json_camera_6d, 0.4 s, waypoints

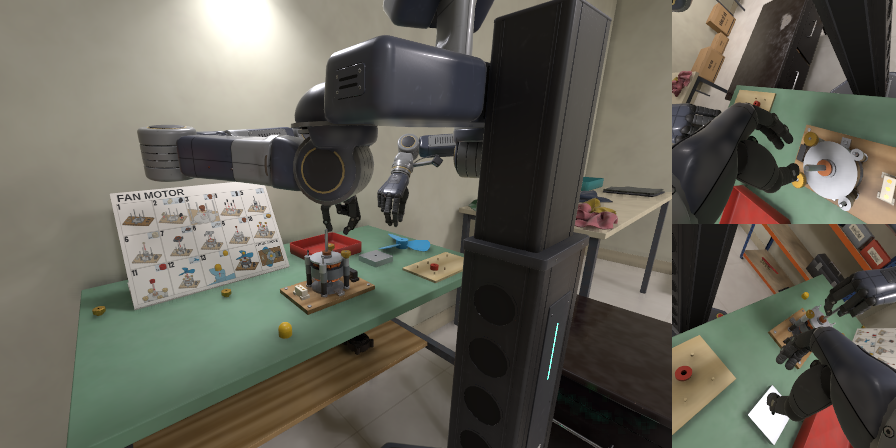R 182 -12 952, 2 97 26, -55 23 -81, 40, tips 15 19 124, 24 74 125, 6 74 125, -10 41 66, -21 39 59. L 6 9 812, -8 94 32, -99 -11 6, 27, tips 15 -26 124, 24 -68 125, 6 -68 125, -10 -40 66, -22 -39 59. Base. Camera 388, -2 -97 -26
{"right": {"position": [0.182, -0.012, 0.952], "rotation": [0.836, 0.126, -0.533, -0.548, 0.225, -0.806], "gripper": 0.040, "thumb": [0.015, 0.019, 0.124], "index": [0.024, 0.074, 0.125], "middle": [0.006, 0.074, 0.125], "ring": [-0.010, 0.041, 0.066], "little": [-0.021, 0.039, 0.059]}, "left": {"position": [0.006, 0.009, 0.812], "rotation": [-0.091, 0.311, -0.946, -0.992, -0.106, 0.061], "gripper": 0.027, "thumb": [0.015, -0.026, 0.124], "index": [0.024, -0.068, 0.125], "middle": [0.006, -0.068, 0.125], "ring": [-0.010, -0.040, 0.066], "little": [-0.022, -0.039, 0.059]}, "base": [0.000, 0.000, 0.000]}

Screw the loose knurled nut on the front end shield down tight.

{"right": {"position": [0.182, -0.012, 0.952], "rotation": [0.837, 0.126, -0.533, -0.548, 0.226, -0.806], "gripper": 0.039, "thumb": [0.015, 0.019, 0.124], "index": [0.024, 0.074, 0.125], "middle": [0.006, 0.074, 0.125], "ring": [-0.010, 0.041, 0.065], "little": [-0.021, 0.039, 0.060]}, "left": {"position": [-0.003, 0.006, 0.823], "rotation": [0.345, 0.288, -0.893, -0.933, 0.001, -0.360], "gripper": 0.027, "thumb": [0.016, -0.026, 0.124], "index": [0.023, -0.068, 0.126], "middle": [0.006, -0.068, 0.125], "ring": [-0.010, -0.040, 0.066], "little": [-0.021, -0.039, 0.059]}, "base": [0.000, 0.000, 0.000]}
